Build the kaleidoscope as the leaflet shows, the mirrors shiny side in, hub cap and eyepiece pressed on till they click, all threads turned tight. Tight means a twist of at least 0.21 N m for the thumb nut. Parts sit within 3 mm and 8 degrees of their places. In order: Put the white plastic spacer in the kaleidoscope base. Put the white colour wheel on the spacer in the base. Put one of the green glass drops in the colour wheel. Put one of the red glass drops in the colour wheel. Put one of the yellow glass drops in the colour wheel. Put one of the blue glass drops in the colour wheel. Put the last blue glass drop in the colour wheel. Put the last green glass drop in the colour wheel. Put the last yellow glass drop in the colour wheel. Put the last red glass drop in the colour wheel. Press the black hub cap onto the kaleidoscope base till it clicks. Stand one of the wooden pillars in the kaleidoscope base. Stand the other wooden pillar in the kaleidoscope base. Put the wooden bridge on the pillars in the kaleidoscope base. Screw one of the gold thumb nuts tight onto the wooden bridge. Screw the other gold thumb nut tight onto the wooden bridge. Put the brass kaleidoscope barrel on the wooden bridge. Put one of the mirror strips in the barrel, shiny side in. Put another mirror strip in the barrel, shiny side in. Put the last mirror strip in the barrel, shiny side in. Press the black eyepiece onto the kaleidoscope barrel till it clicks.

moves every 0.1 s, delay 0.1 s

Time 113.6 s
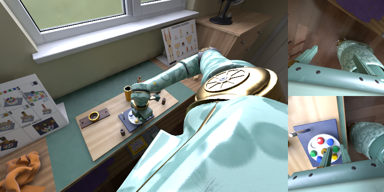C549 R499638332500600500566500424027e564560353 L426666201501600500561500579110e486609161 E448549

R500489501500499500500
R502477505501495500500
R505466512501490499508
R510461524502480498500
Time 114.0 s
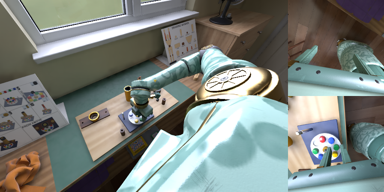C549 R499633332500600501568500427027e565558354 L426666201501600500561500579110e486609161 E448549

R514462535502471498506
R516474541503466498500
R517488543504465498500
R517504543504465499500
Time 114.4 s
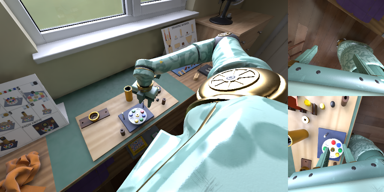C549 R504619346501600504590500457040e573547353 L426666201501600500561500579110e486609161 E448549

R516517543504465499500
R515529543504464500500
R515537541504465500500
R514538537504469501500
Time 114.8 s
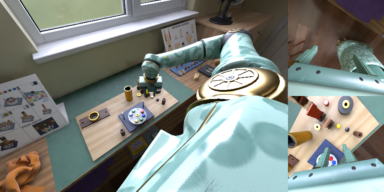C549 R511625364499600509600500508040e578544351 L426666201501600500561500579110e486609161 E448549

R511534530504474501500
R507523519503484501500
R503512507501493501500
R500504501
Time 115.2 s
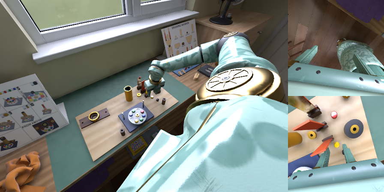C549 R516639377494599512589500545040e578547351 L426666200501600500561500579110e486609161 E448549

R500502500501500500500
hold
hold
R500502499500500500497
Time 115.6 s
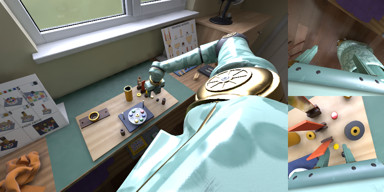C549 R516640377494599513589500545040e577547351 L426666201501600500561500579110e486609161 E448549

R500505499500500500494
R500509500
R500511500
R500509499
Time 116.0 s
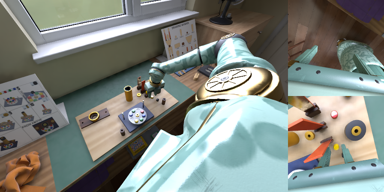C549 R516642377494599513589500545034e577548351 L426666201501600500561500579110e486609161 E448549

R500506500
R501503500
hold
hold
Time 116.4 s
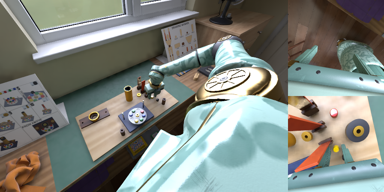C549 R516645377494599513589500545034e576549351 L426666201501600500561500579110e486609161 E448549

R500499500500500500480
hold
hold
hold
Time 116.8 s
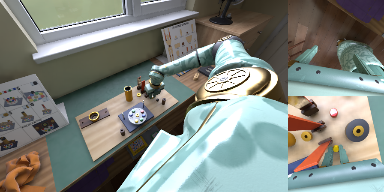C549 R516645377494599513589500545019e576549351 L426666201501600500561500579110e486609161 E448549

hold
R500500499500500500493
R500500499500500500504
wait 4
R500496500
R498490498500498500500
R492478490500490500500
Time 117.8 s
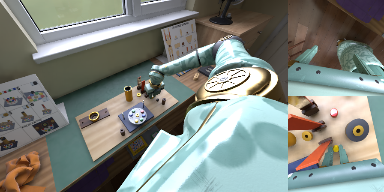C549 R516644377494599513589500546019e576549351 L426666200501600500561500579110e486609161 E448549

R487468482500482500500
R482461475500475500500
R478458470500470500500
R476461468499468500500
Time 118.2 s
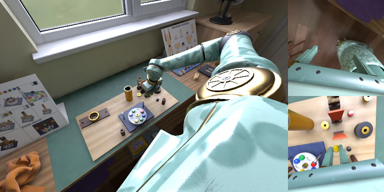C549 R510630369490599511572500569019e579545350 L426666201501600500561500579110e486609161 E448549

R476468467499467500500
R476482466499467500500
R476498467500468500500e483508508
R480514472500473500500
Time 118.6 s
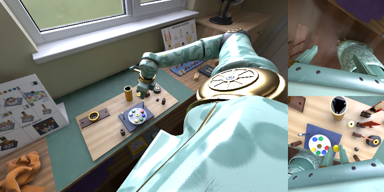C549 R500619355487599505532500595019e577544351 L426666201501600500561500579110e486609161 E448549

R484525478500478500500
R491530487499487500500
R496528495
R500519499
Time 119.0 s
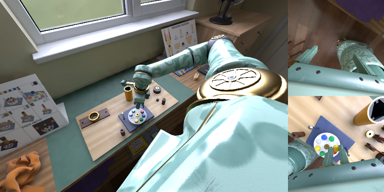C549 R494630347486599500505500600019e569550354 L426666201501600500561500579110e486609161 E448549

R501510499
hold
R500501500
hold
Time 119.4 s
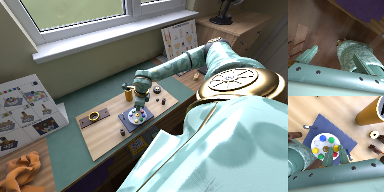C549 R494635347486599500505500600019e568552354 L426666201501600500561500579110e486609161 E448549

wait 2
R500501499
R500503500
R500504500
R500504500
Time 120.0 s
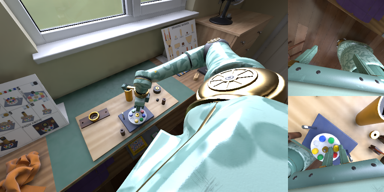C549 R494635347486599500505500600019e568553354 L426666201501600500561500579110e486609161 E448549

R500504499
R500504500
R500504500
R500503500
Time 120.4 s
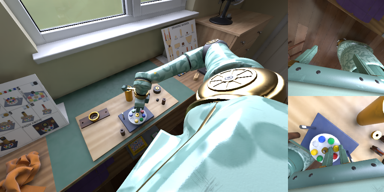C549 R494637347486599500505500600019e567554354 L426666201501600500561500579110e486609161 E448549

hold
R500500500500500500510
R500500500500500500508
hold
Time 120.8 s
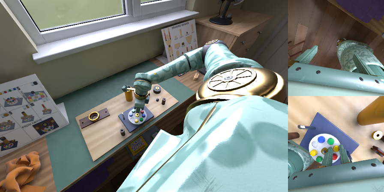C549 R494638347486599500506500600027e567554354 L426666201501600500561500579110e486609161 E448549

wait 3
R500496500
R500490500
R501479502500499500500
R503468507500498499505
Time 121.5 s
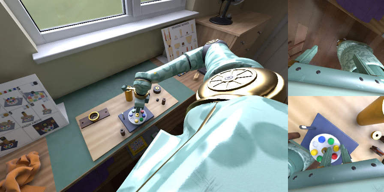C549 R494635347486599500505500600027e568552354 L426666201501600500561500579110e486609161 E448549

R506461518500496498500
R509459530500494498507
R512464541500491497500
R514472548500489496500
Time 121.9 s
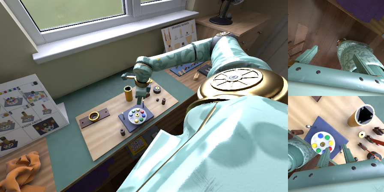C549 R497619357488599500498500600039e573545353 L426666201501600500561500579110e486609161 E448549

R514483551500488495500
R515493552501488495500
R515498552501488496500
R515501551502488496500
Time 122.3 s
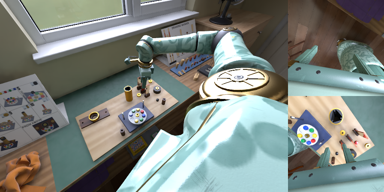C549 R503613379494600498481501598039e571544354 L426666201501600500561500579110e486609161 E448549

R514506547502489496500
R512512541502491497500
R508522529502494498500
R505533516502496498500
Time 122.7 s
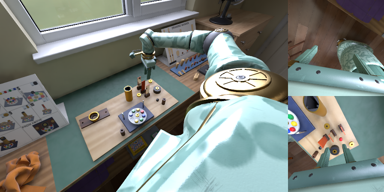C549 R508615396498600498468501595039e566546356 L426666201501600500561500579110e486609161 E448549

R502539506e488511502
R501541502
R500538500
R500532499
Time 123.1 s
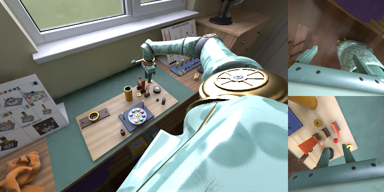C549 R509632400500600499465501594039e560553357 L426666201501600500561500579110e486609161 E448549

R500521499
R500510499
R500503499
hold
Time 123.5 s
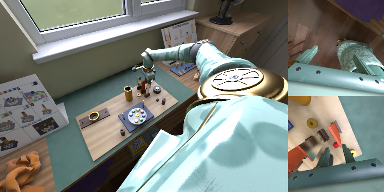C549 R509640400500600500465500593039e558555356 L426666201501600500561500579110e486609161 E448549

hold
R500502500500500500497
R500505500500500500495
R500509500
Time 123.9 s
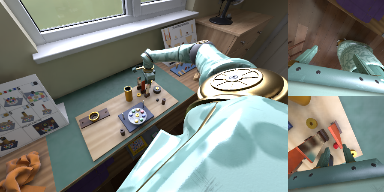C549 R509641400500600500464500593034e558556356 L426666201501600500561500579110e486609161 E448549

R501512500
R500510500
R500506499
R500503499
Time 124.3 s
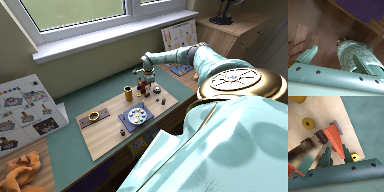C549 R509645400500600500464500593034e556558356 L426666201501600500561500579110e486609161 E448549

hold
hold
R500499500500500500480
hold
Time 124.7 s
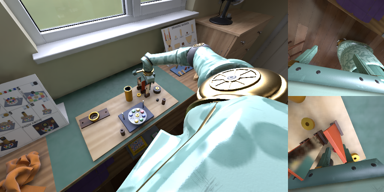C549 R509646400500600500464500593034e556558356 L426666201501600500561500579110e486609161 E448549

hold
hold
hold
R500499500500500500493
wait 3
R500496500
R500491500
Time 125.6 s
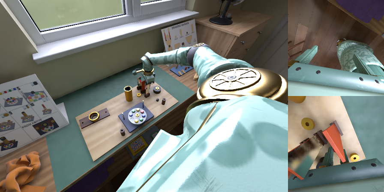C549 R509646400500600500464500593019e556558356 L426666201501600500561500579110e486609161 E448549

R501480500
R501469500
R500462500
R500459499
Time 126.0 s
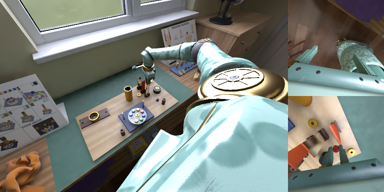C549 R509636400500600500465500593019e559554356 L426666201501600500561500579110e486609161 E448549

R499459496500501500500
R497459492500504500500
R494460481499510500500
R490465469499516500500
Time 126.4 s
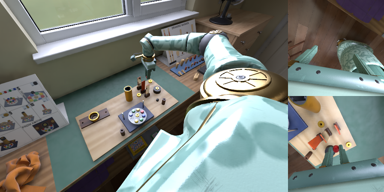C549 R508618398500600501469499595019e564547356 L426666201501600500561500579110e486609161 E448549

R487475459499522500500
R484486453499525500500
R484495450499526500500
R483500449499527500500
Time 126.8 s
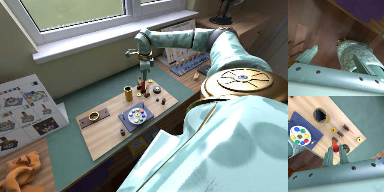C549 R502609380500600501500499600019e569544355 L426666201501600500561500579110e486609161 E448549

R483505449499527500500
R483512449499527500500
R483522450499526500500
R483531450499526500500e480518504
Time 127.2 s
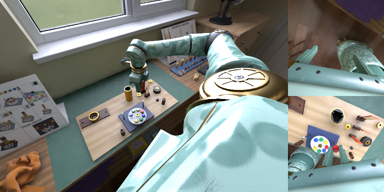C549 R494614356500600500544499590019e565548356 L426666201501600500561500579110e486609161 E448549

R483537450499526500500e477521504
R485538453500525501500e476526501
R488535461500521501500e479528498
R491528471500516501500
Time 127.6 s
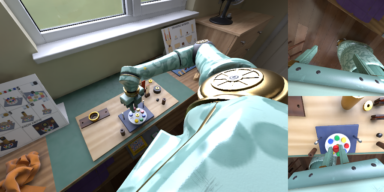C549 R489628339500600500570500572019e558555357 L426666201501600500561500579110e486609161 E448549

R495518483500509500500
R498509492500504500500
hold
R500500500
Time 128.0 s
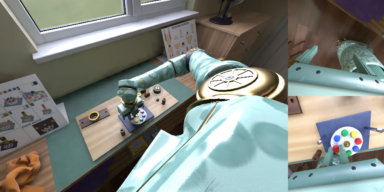C549 R486635332500600500578500563019e553562356 L426666201501600500561500579110e486609161 E448549

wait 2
R500500500
R500502500
R500504500
R500505500
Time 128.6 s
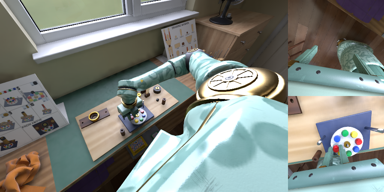C549 R486636332500600500578500563019e552563355 L426666201501600500561500579110e486609161 E448549

R500505500
R500505500
R500505500
hold
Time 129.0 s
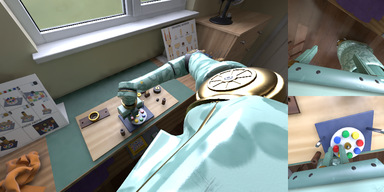C549 R486638333500600500578500563019e552564355 L426666201501600500561500579110e486609161 E448549

R500501499500500500510
R500500499500500500508
hold
R501499500
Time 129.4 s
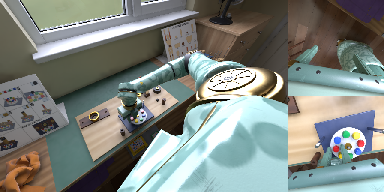C549 R486638332500600500578500563027e552564355 L426666201501600500561500579110e486609161 E448549

hold
hold
hold
R500496500
R501490500
